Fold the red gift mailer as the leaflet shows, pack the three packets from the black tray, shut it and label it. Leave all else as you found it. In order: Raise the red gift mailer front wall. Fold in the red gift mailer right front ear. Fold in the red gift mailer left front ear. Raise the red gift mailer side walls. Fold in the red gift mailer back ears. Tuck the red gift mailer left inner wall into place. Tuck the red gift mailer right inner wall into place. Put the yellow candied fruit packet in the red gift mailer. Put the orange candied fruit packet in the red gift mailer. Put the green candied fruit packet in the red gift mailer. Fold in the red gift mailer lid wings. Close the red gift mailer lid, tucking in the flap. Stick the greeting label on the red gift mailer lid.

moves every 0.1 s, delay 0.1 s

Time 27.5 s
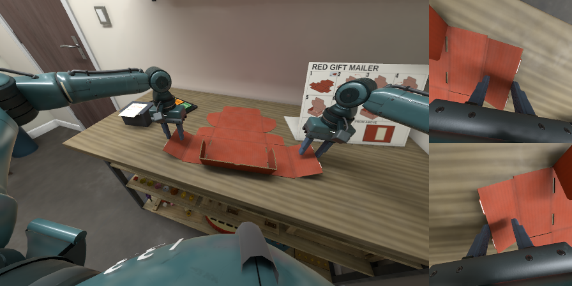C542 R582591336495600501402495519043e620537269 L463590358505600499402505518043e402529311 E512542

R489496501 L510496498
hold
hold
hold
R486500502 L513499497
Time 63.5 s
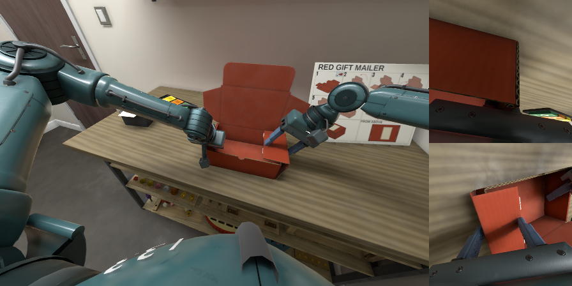C542 R552585335463591518411460523066e620528267 L498596353515582555404500526009e421521319 E512542

R501509506513505473500
R504511506515506475495
R507514506515506479500
R511518505514506481495
R515522504512508483500
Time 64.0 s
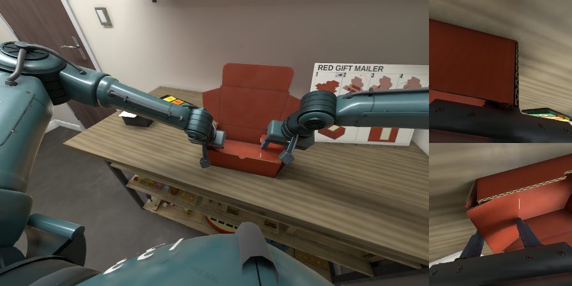C542 R551587338502589545403491522058e611517274 L499596354514582555403500525009e422521319 E512542

R520524502508507488500
R523527501503506492495
R523527500
R521527500496507493500
R520527500
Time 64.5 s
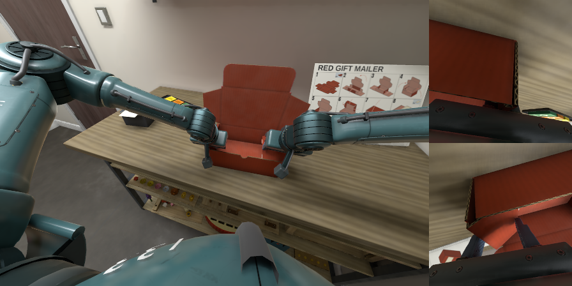C542 R553588339509580559403494523056e611517275 L500596354514582555403500525009e424521320 E512542

R520527500494507493505
hold
hold
hold
hold
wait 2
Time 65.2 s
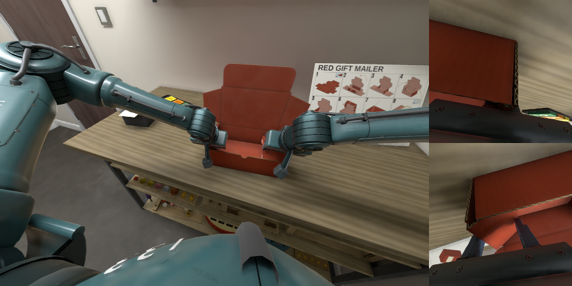C542 R553588339510580560403495523055e610517276 L500596354514582555403500525009e424521320 E512542

hold
hold
hold
hold
hold
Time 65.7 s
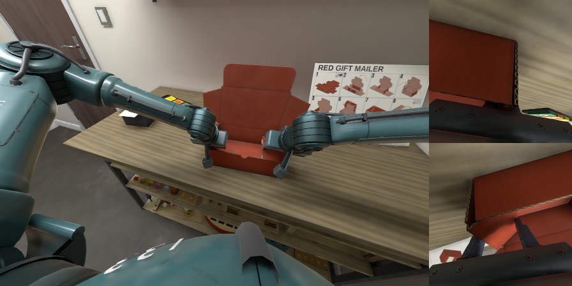C542 R553588339510580559403494523055e610517276 L500596354514582555403500525009e424521320 E512542

hold
R520525500494506493505
hold
hold
hold
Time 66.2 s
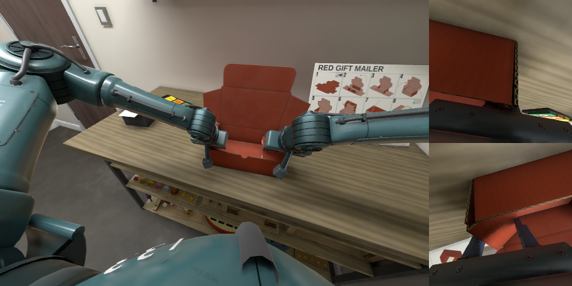C542 R553588339510580559403495523054e610517276 L500596353514582555403500524009e424521320 E512542

hold
hold
hold
hold
hold
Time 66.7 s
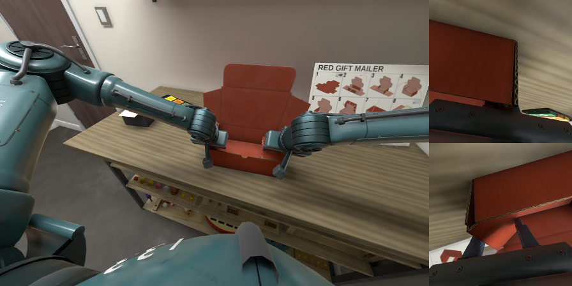C542 R553588339510580559403495524054e610517276 L500596353514582555403500524009e424521320 E512542

R519524500495506494505
R519523500
hold
hold
hold
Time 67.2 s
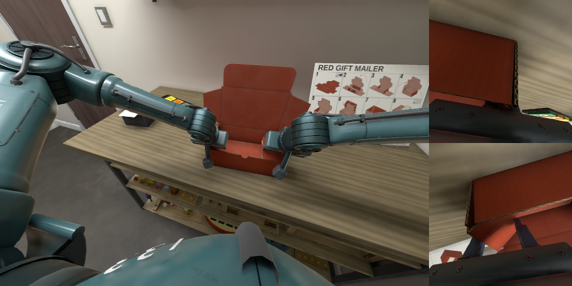C542 R553589339511580559403495524053e610517276 L500596353514582555403500524009e424521320 E512542

hold
hold
R519522500495505494505
hold
hold
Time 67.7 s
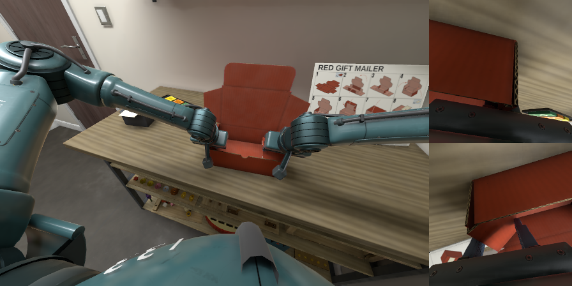C542 R553589339511580559403495524052e610517276 L500596353514582555403500524009e424521320 E512542

R515514502494502497500
R511507503493499499507e502498497
R506500504494496500500e503496495
R502492504495494502500e505496493
R498487502494493507500
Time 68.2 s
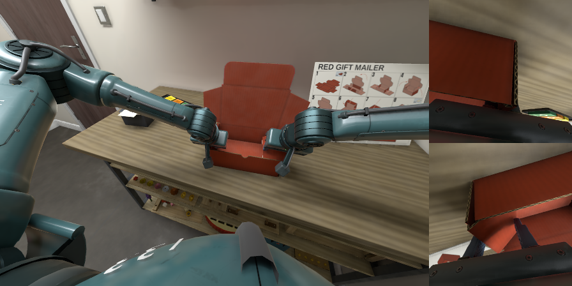C542 R553588339506583555403493522052e610516274 L500595353513582555403499524009e423521319 E512542

R496486500493493511500
R496491501496495509500
R499496501499498504500
hold
hold
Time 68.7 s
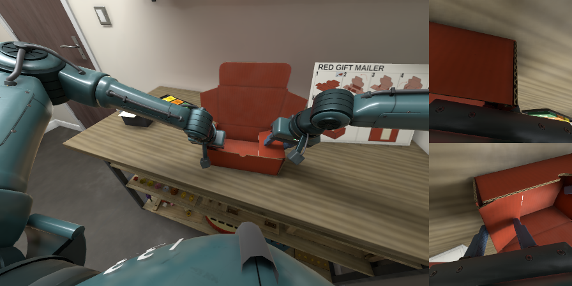C542 R551584339490587548403481514049e615517269 L499596353515582555403501525009e421521319 E512542

L500500500500500500500
hold
hold
hold
hold
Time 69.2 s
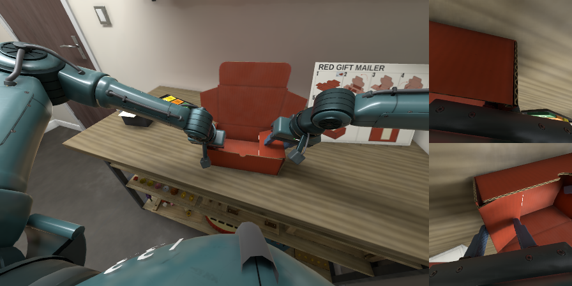C542 R551584339490587548403481514049e615517269 L499596353515582555403501524009e421521319 E512542

R499506502500500499500 L501503500
R498511505500499498495 L501506500
R499514507501501495500
R501515506502503493495
R503516505502504491500
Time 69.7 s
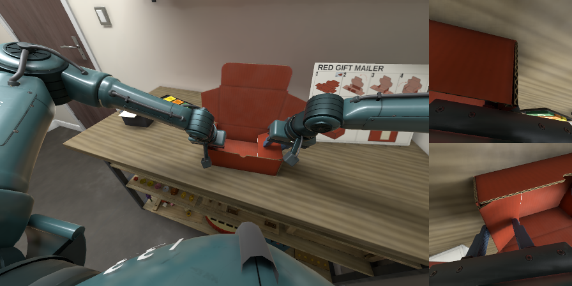C542 R552587341496587549402487515041e613517272 L498596354512582555403500522009e422522319 E512542

R504518505502504492495
R506514504504504492500
R506511503504504493495
R504506502503503496500
R502503501501501499497
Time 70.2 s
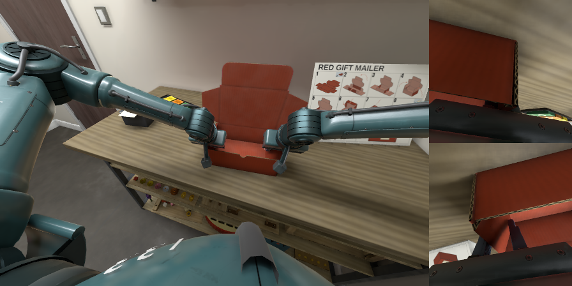C542 R554592342512583554402500522030e608518277 L499596353513582555403500523009e422521319 E512542

L501506499
R501502500500500500497
hold
hold
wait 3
R500501501 L500501501500500500500
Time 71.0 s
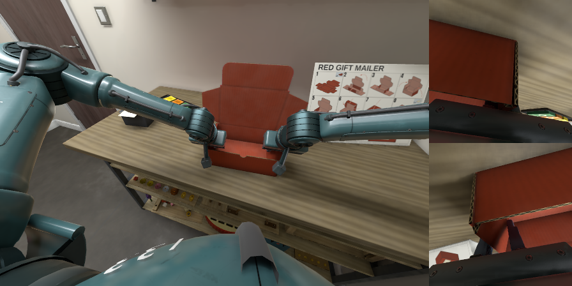C542 R555592342513583555403500522026e608518278 L499596353513582555403500524009e422521319 E512542

hold
hold
hold
hold
R505504498501500499500
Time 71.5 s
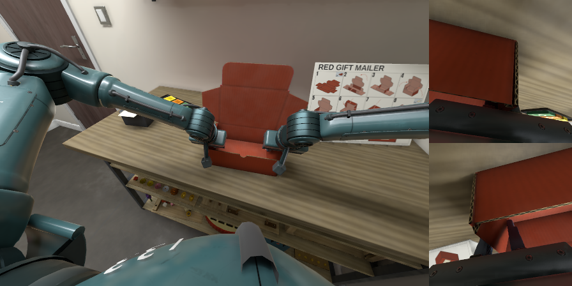C542 R555592342513583555403500522026e608518278 L499596353513582555403500523009e423521319 E512542

R510507497
R510507498500501499500
hold
hold
hold
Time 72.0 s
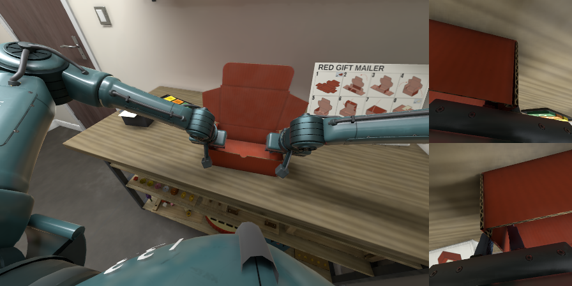C542 R557593342513582556403500523025e609519276 L499596353513582555403500524009e423521319 E512542

R505509500
R506515499500501499497
R504516500
R501514500499501499495
R500514500
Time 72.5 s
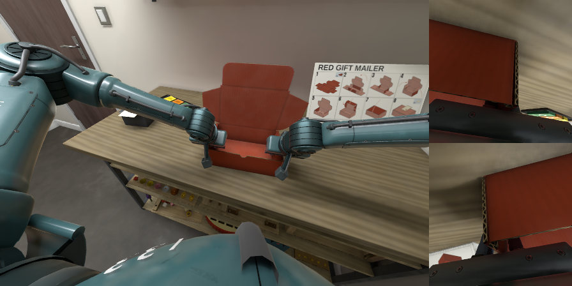C542 R557596342514582555403501523020e610521277 L499596354513582555403500523009e423522319 E512542

R500513501500501499494
R500509501500501497500
R502507500500503495495
R503506501500504494500
R504506501501505494497
